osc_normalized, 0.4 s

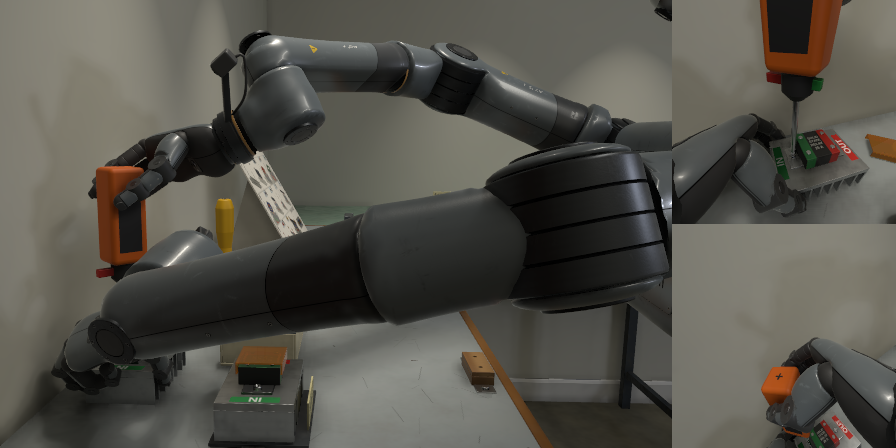R 742 125 1086, 52 62 -59, 77 -64 1, 36, tips 17 17 124, 25 69 125, 6 69 124, -15 69 121. L 735 136 878, 5 -58 -81, -100 -10 0, 70, tips 16 -2 124, 28 -90 125, 6 -88 124, -14 -43 57. Base. Camera 418 770 1160, 11 -98 -15, -99 -11 1

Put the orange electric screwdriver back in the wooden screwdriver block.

[-0.001, 0.001, -0.023, 0.000, 0.000, 0.000, 0.57, 0.000, 0.000, 0.000, 0.000, -0.005, -0.006, 0.000, 0.000, 0.000, 0.000, -0.006, 0.002, 0.000, 0.000, 0.000, 0.000, 0.000, 0.000, -0.16, 0.000, 0.000, 0.000, 0.000, 0.000, 0.000, 0.000, 0.000, 0.000, 0.000, 0.000, 0.000, 0.000, 0.000, 0.000]
